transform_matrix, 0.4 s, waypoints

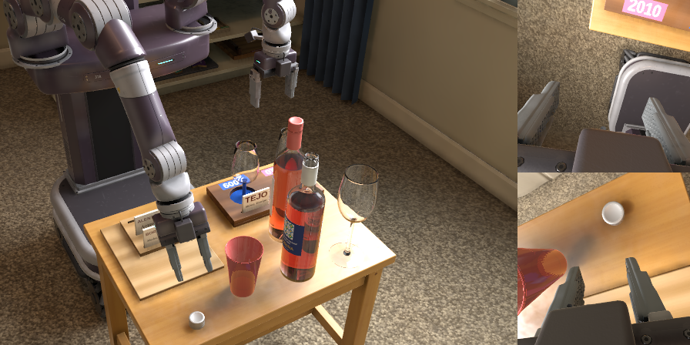R 624 -106 562, 37 5 -93, -21 -97 -13, 48. L 280 302 658, 0 0 -100, 0 -100 0, 94. Base. Camera 1357 -473 1416, -66 46 -60, 54 84 5
right matrix: 0.905 -0.207 0.371 0.624 -0.241 -0.969 0.048 -0.106 0.349 -0.133 -0.927 0.562; gripper: 0.048
left matrix: 1.000 0.000 -0.002 0.280 0.000 -1.000 -0.001 0.302 -0.002 0.001 -1.000 0.658; gripper: 0.094
base: 0.000 0.000 0.000

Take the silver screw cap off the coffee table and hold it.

right matrix: 0.859 0.087 0.505 0.674 0.077 -0.996 0.041 -0.138 0.507 0.004 -0.862 0.548
left matrix: 1.000 0.000 -0.001 0.280 0.000 -1.000 0.000 0.302 -0.001 0.000 -1.000 0.658
